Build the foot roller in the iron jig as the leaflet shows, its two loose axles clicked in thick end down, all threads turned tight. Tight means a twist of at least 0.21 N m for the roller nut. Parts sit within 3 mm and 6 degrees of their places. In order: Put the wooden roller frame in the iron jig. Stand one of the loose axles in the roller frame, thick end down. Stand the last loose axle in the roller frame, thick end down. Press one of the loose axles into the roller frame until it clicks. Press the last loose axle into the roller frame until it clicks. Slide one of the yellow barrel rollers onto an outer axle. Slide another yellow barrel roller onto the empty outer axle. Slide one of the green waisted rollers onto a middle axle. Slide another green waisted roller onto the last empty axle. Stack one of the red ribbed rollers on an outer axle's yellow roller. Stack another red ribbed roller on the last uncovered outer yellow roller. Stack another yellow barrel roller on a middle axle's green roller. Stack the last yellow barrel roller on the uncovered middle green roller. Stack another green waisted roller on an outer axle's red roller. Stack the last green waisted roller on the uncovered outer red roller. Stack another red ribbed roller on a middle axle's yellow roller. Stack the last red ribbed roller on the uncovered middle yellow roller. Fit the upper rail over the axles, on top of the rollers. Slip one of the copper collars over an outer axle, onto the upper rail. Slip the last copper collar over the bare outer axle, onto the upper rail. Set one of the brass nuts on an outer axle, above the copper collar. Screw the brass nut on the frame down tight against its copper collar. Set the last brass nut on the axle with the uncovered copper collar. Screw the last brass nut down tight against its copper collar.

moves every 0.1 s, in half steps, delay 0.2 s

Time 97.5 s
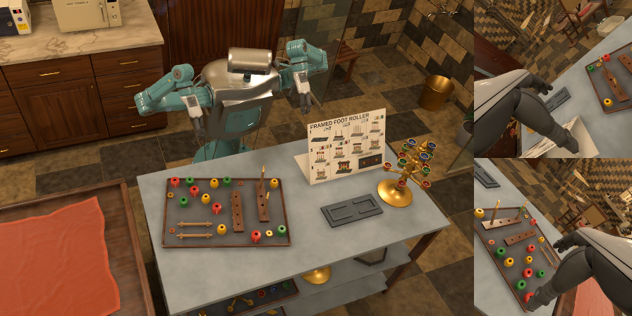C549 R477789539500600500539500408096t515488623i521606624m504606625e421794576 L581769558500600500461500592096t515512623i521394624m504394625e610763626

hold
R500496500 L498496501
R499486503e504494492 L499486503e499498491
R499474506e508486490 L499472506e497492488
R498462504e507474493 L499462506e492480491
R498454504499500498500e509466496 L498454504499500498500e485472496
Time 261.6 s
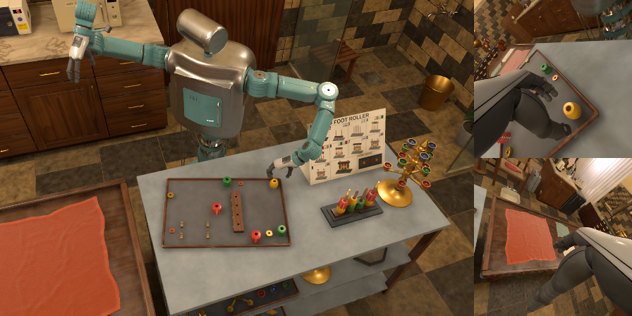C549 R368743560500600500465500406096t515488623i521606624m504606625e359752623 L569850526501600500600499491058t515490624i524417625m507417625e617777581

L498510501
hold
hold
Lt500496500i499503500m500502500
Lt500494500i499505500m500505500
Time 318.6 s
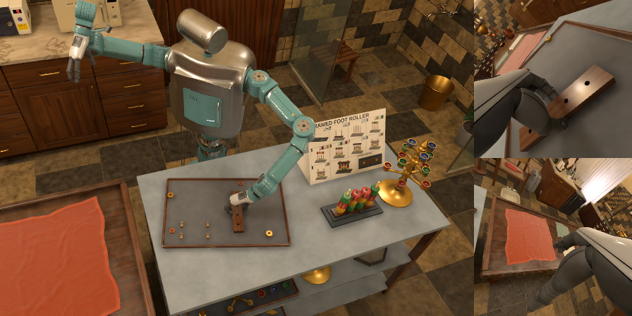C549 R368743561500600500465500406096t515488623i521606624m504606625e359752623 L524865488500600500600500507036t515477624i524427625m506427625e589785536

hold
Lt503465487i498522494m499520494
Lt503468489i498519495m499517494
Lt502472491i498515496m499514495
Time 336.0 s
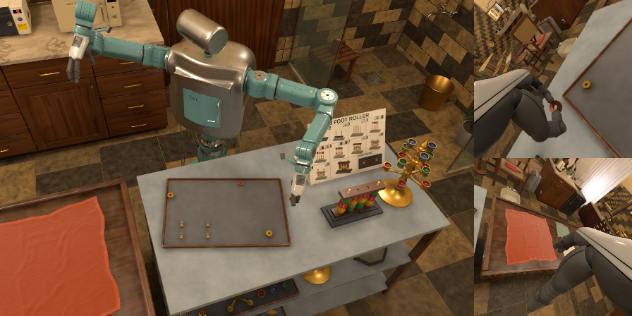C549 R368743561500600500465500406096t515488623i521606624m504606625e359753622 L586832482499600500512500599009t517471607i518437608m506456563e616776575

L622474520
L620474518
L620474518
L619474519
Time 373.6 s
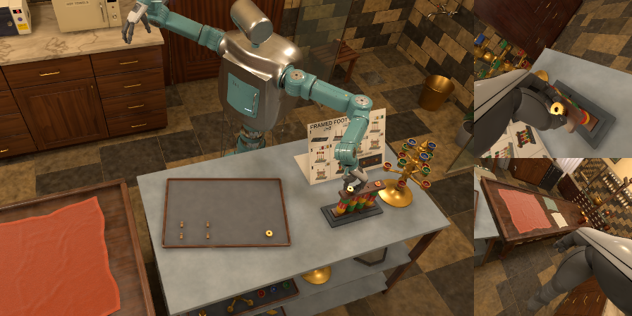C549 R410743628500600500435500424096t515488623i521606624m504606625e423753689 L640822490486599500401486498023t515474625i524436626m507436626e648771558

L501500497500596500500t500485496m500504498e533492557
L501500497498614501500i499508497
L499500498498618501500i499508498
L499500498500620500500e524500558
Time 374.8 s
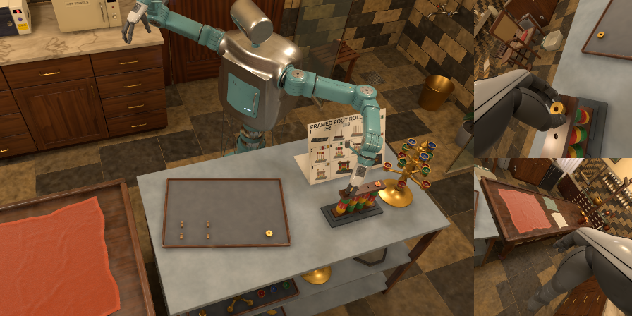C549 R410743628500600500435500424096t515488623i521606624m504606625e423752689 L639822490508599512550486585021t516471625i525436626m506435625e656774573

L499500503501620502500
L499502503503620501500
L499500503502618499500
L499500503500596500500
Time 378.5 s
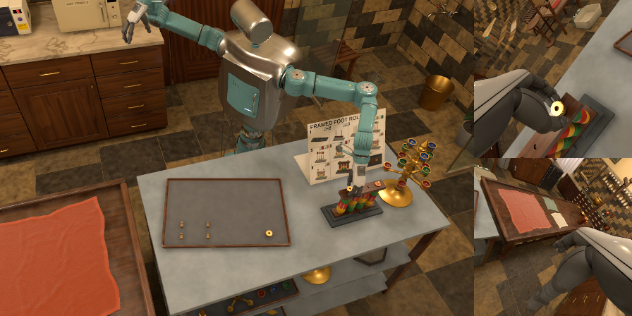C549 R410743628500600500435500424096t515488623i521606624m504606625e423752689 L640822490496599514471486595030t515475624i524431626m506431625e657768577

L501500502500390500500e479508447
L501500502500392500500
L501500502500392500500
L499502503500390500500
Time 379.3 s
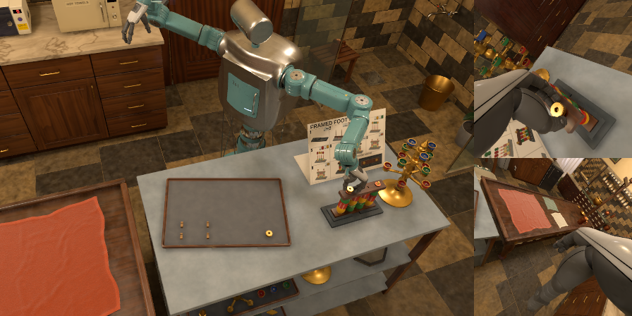C549 R410743628500600500435500424096t515488623i521606624m504606625e423752689 L639822490486599497402486486030t515476624i524431626m506431625e647771556

hold
L500502500t500496500i500505500m500504500
L500502500498502501500i500506500m500505500
Lt500496500i500506500m500505500
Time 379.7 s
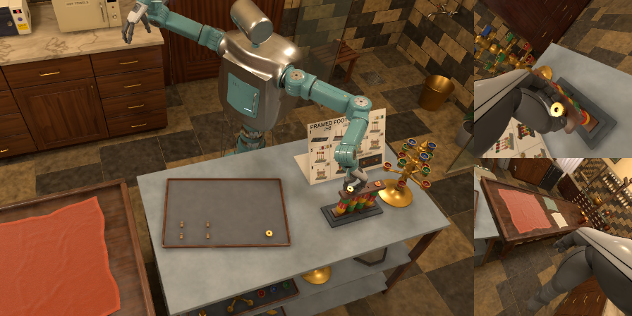C549 R410743628500600500435500424096t515488623i521606624m504606625e423752689 L639822490487599498402486484029t515475624i524431626m506432625e646771556

L501500502500504500500t500502500i500506500m500505500
L500500500500508500500t500498499i499502499m500501499
L500500500500520500500t501493499i499503499m500502499
L499500498500558500500t501487497i499504498m500502498
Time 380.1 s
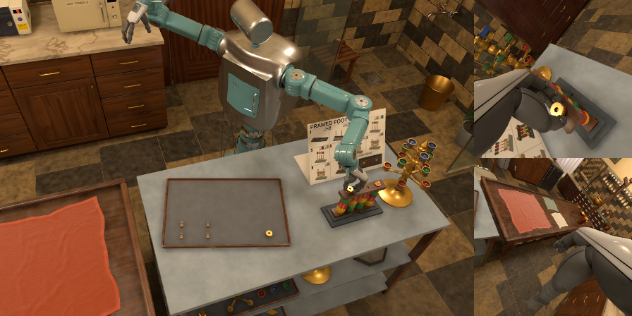C549 R410743628500600500435500424096t515488623i521606624m504606625e423752689 L640822490486599498402486488024t515475624i524437626m506436626e647771557

L499500498500596500500m500503499e532492551
L499500498500614500500i499506498m500504498
L501500497500618500500t500490498
L499500498500618500500
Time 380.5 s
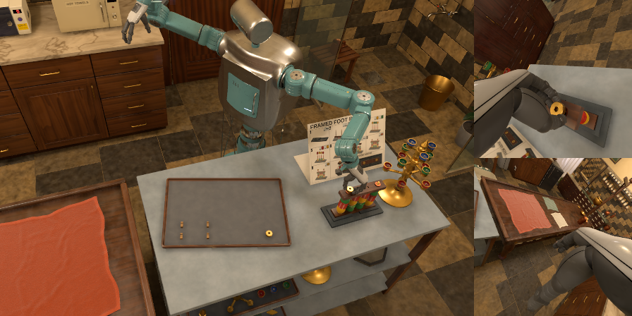C549 R410743628500600500435500424096t515488623i521606624m504606625e423752689 L639823490488599506412486546022t516472624i524436625m506436625e653769566

L497500499501616502500t499490498m500504499e520500552
L497500499501612502500
L499500498498606501500
L499500498498604501500e503524505
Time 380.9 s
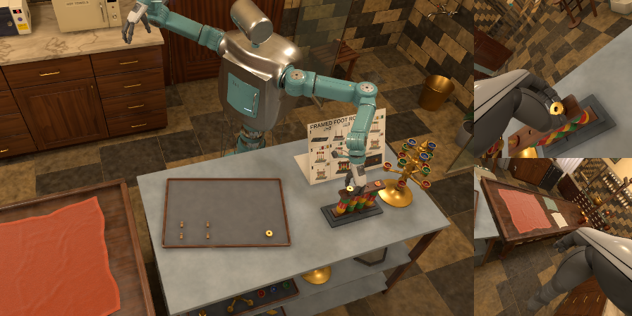C549 R410743628500600500435500424096t515488623i521606624m504606625e423753689 L639823490497599514477485596022t516472624i524436625m506436625e657768577

L498500501500604500500
L498502501500606500500
L498502501500610500500
L498500501502614499500
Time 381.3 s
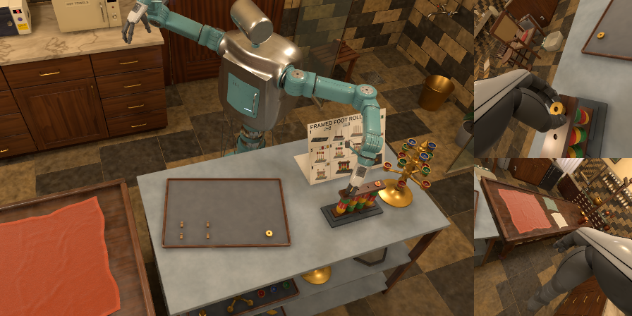C549 R410743628500600500435500424096t515488623i521606624m504606625e423752689 L639823490507599512550486585022t515472624i524436625m506436625e656773574

L499500503499616498500
L499502503499618498500
L499502503499620498500
L499500503500602500500
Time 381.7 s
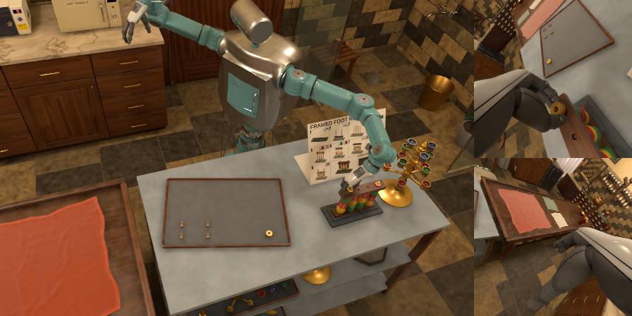C549 R410743628500600500435500424096t515488623i521606624m504606625e423752689 L639823490514599502597486519022t515472624i524436625m506435625e649774560

L501500502502556499500
hold
L500500500
hold
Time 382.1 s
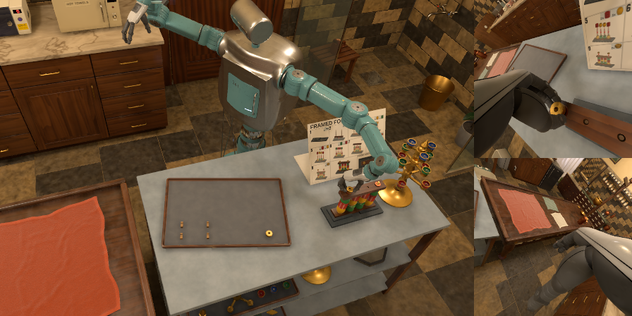C549 R410743628500600500435500424096t515488623i521606624m504606625e423752689 L639823490513599496595486472022t515472624i524436625m506436625e642774550

Lt499494498i500504499m500503499
Lt500499500i500501500m500501500
L500500500500496500500t500501500i500499500m500499500
L500500500500490500500t500501500i500498500m500498500
L502500499500470500500t500502500i500497500m500497500
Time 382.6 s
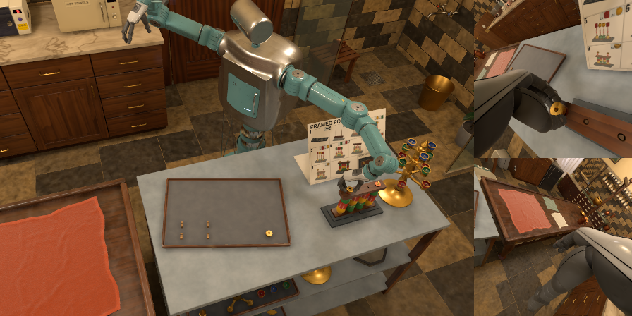C549 R410743628500600500435500424096t515488623i521606624m504606625e423752689 L639823490513599496595486474024t515474625i524435626m506435625e642774550

L502502499500430500500t500502500i500497500m500497500
L502500499500398500500t500502500e554506574
L502498499498384501500t500501500i500498500m500498500
L501500497498382501500
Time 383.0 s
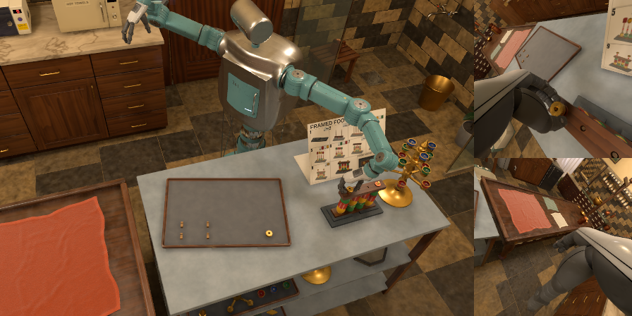C549 R410743628500600500435500424096t515488623i521606624m504606625e423753689 L639823490514599503597485519029t515476625i524432625m506432625e649774559

L502500496498386501500e534494569
L503500498498390501500
L502500499498394501500
L503500501498396501500
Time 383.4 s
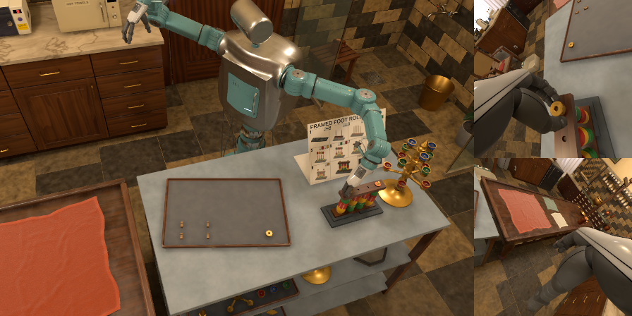C549 R410743628500600500435500424096t515488623i521606624m504606625e423752689 L639823490508599512550485585030t515476624i524431625m506431625e656773574

L502498499498398501500t500499500e501478509
L503498501498398501500
L503500501500394500500
L501500502500386500500
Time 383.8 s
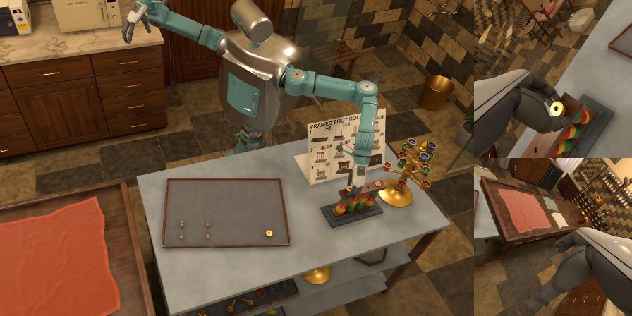C549 R410743628500600500435500424096t515488623i521606624m504606625e423753689 L640823490496599513469486594030t515476624i524431625m506431625e657768577

L500500500498382501500e480508448
L501500502498382501500
L501500502500382500500
L501502502502382499500
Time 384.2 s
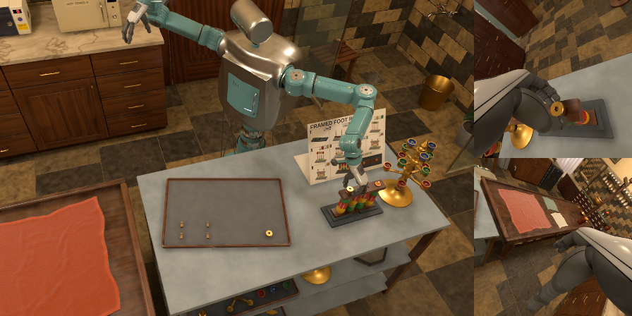C549 R410743628500600500435500424096t515488623i521606624m504606625e423753689 L639823490488599506413486548030t515475624i524431625m506431625e653768567

L499502503502412499500
L499500503500460500500
hold
hold
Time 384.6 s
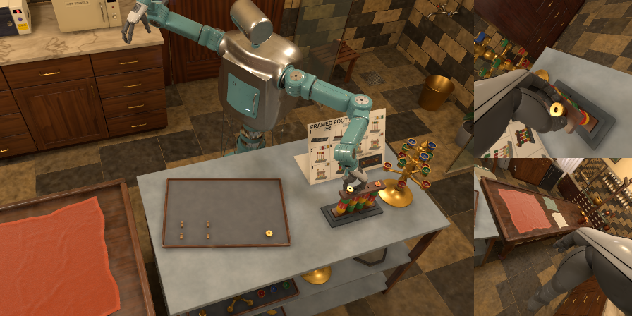C549 R410743628500600500435500424096t515488623i521606624m504606625e423753689 L640823490487599498401487489030t515476625i524431625m506431625e647770557

Li500501500
L499502498i500506500m500505500
L497500499
L497500499500502500500i500506500m500505500
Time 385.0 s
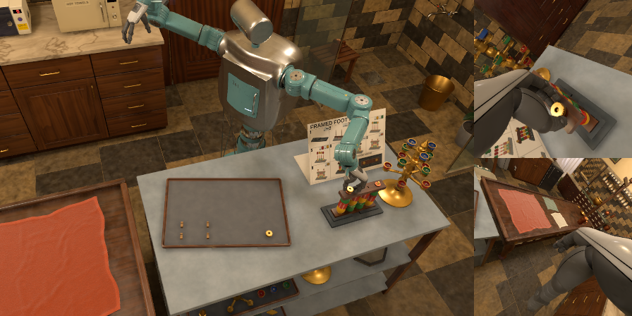C549 R410743628500600500435500424096t515488623i521606624m504606625e423753689 L640823490486599498402486489029t515476625i524432626m506432625e647770557

L499500498500504500500i500506500m500505500
L499500498500508500500t500497499i499502499m500501499
L497500499501520502500t500493499i499503499m500502499
L499500498501556502500t501490498i499505498m500503498
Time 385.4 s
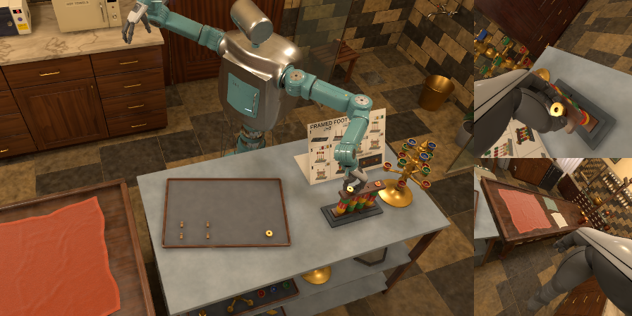C549 R410743628500600500435500424096t515488623i521606624m504606625e423753689 L640823490487599499401486494024t515475624i524436626m506436625e647770557

L499500498500594500500t500490498i499507498m500505498e533486557
L499500498500614500500i499508498m500506498
L498500497500618500500
L496500498500620500500e526494560
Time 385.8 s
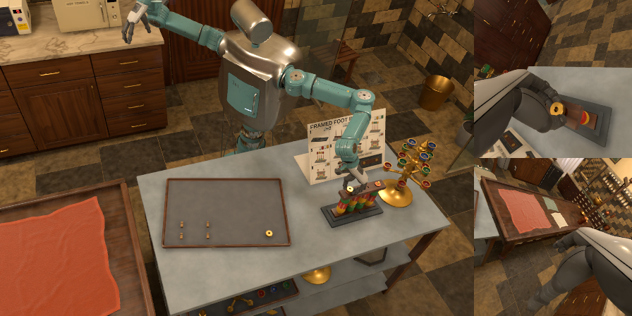C549 R410743628500600500435500424096t515488623i521606624m504606625e423753689 L639823490488599507414486549022t515473624i524436626m507436625e653768567

L497500499501618502500
L497500499501612502500
L497500499498606501500e508518519
L497500499498604501500
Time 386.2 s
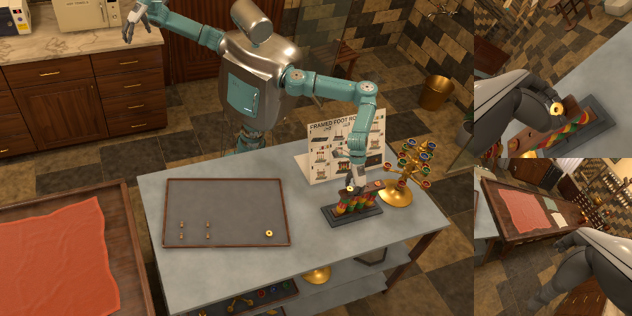C549 R410743628500600500435500424096t515488623i521606624m504606625e423752689 L639823490497599515481485597022t515473624i524437626m507437625e657767577

L497500499500604500500
L498500501499606498500
L498502501499610498500
L499500503502614499500
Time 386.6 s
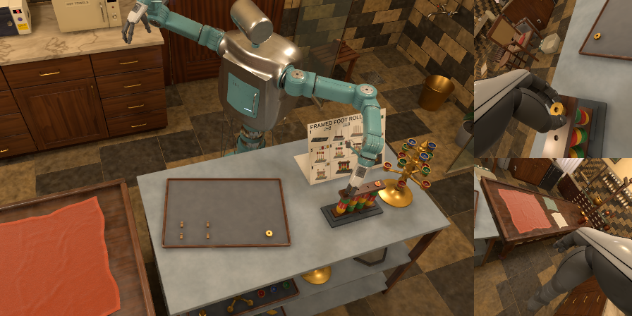C549 R410743628500600500435500424096t515488623i521606624m504606625e423753689 L639823490507599512554486583021t515473624i524437626m507437625e656772574

L499500503502616499500
L499502503500618500500
L501500504499620498500
L499500503499602498500
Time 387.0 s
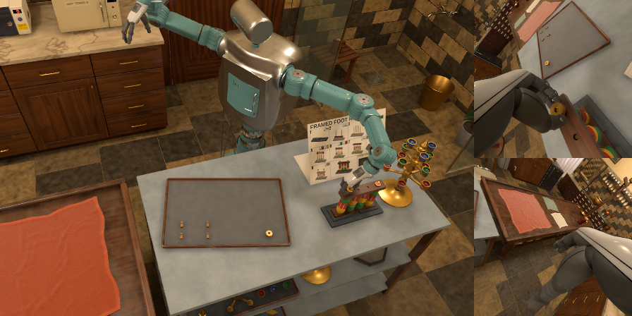C549 R410743628500600500435500424096t515488623i521606624m504606625e423752689 L639823490513599502598486514021t515473624i524437626m507437625e648774558

L501500502502556499500
hold
hold
hold
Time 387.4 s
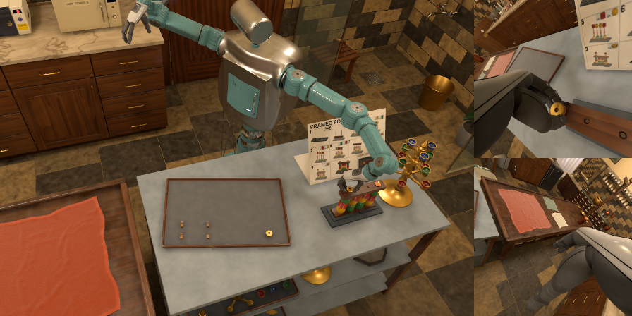C549 R410743628500600500435500424096t515488623i521606624m504606625e423753689 L639823490513599496594487468021t515474624i524437626m507437625e641774549

hold
hold
L502500499
L504500499
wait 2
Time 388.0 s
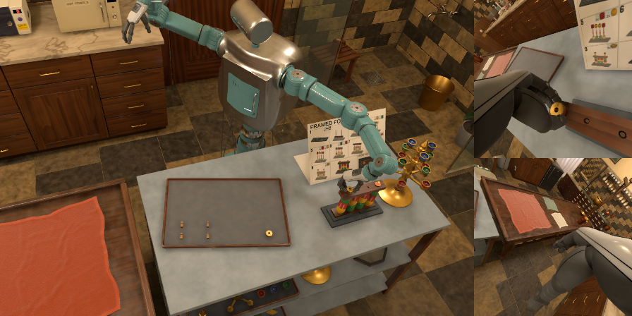C549 R410743628500600500435500424096t515488623i521606624m504606625e423752689 L639823490513599496594486469021t515473624i524437626m507437625e640774549

hold
Lt500494499i499504499m500503499
L501500502500498500500t500499500i500501500m500501500
L501500502500492500500t500501500i500499500m500499500
L503500501500480500500t500501500i500498500m500498500
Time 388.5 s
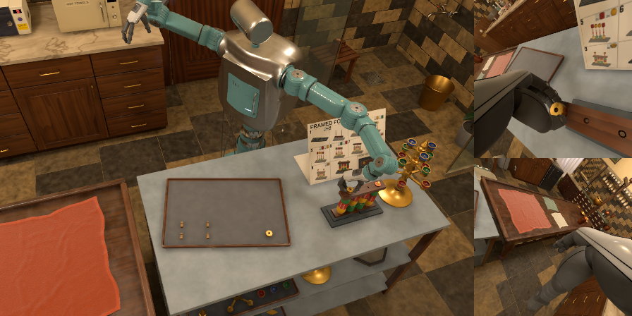C549 R410743628500600500435500424096t515488623i521606624m504606625e423752689 L639823490513599496594486469022t515474624i524437626m507436625e641774549

L502500499499442498500t500502500i500498500m500498500
L501502497499402498500t500503500i500497500m500498500e556502573
L503500498498384501500m500498500
L503500498499380503500t500501499i500498499m500498499e549504585
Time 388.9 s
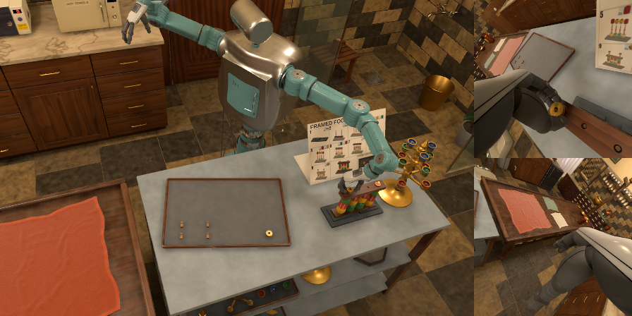C549 R410743628500600500435500424096t515488623i521606624m504606625e423753689 L639823490515599501598485509027t515476624i525434626m507433626e647774557

L501500497498382501500t500499500
L501500497498384501500m500500499
L502498499498388501500
L502498499498394501500i500498500e511472534
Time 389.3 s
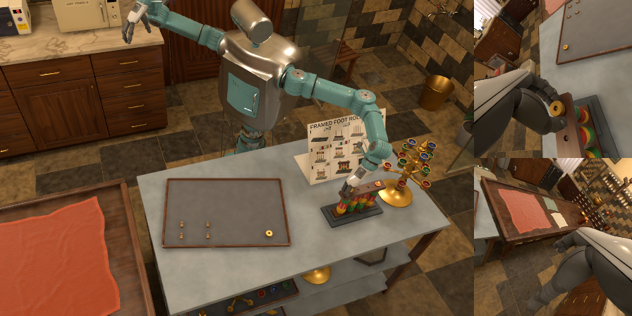C549 R410743628500600500435500424096t515488623i521606624m504606625e423752689 L640823490508599513548485586030t515476624i525432625m507431625e656772573

L500500500498396501500m500500501
L502500499498396501500
L503500501498394501500e493486486
L503500501498388501500i499500500m500499500
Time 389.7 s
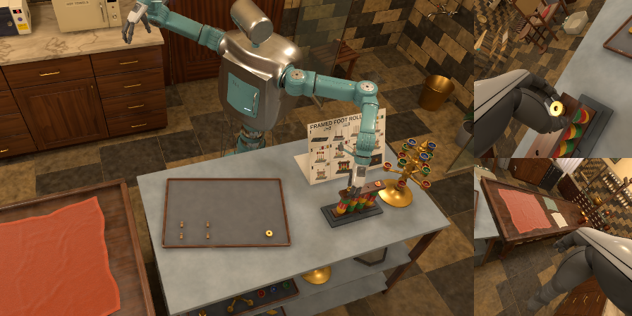C549 R410743628500600500435500424096t515488623i521606624m504606625e423752689 L640823490497599514474486596030t515476624i525430625m507431625e657766577

L503500501498382501500
L501500502500378500500
L501500502500378500500i500501500
L499500503500380500500
